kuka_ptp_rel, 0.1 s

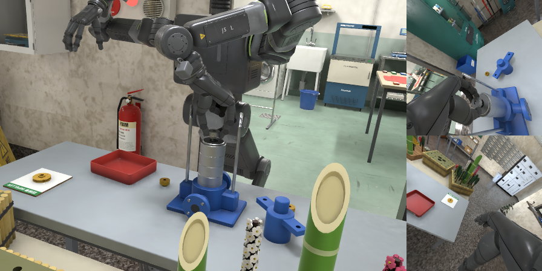R joints 116 96 -72 140 -86 91 -136, 292 -341 323, 0 0 -100, 100 0 0, 96, tips 15 -12 123, 21 106 124, 4 106 125, -13 107 122, -28 104 102. L joints 116 26 -125 78 117 -109 165, 463 247 201, -12 -10 -99, 60 -80 0, 16, tips 15 -31 124, 23 -63 125, 6 -61 125, -10 -43 56, -22 -42 51. Torso joints 278. Base. Camera 1181 615 455, -83 -46 -31, -50 86 7

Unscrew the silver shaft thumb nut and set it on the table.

R: PTP_REL {A1 -0.03, A2 0.06, A3 -0.04, A4 0.02, A5 -0.03, A6 -0.06, A7 -0.04}
L: PTP_REL {A1 1.16, A2 -0.50, A3 -1.48, A4 -0.48, A5 1.93, A6 0.20, A7 0.36}
L: GRIP(1.7)
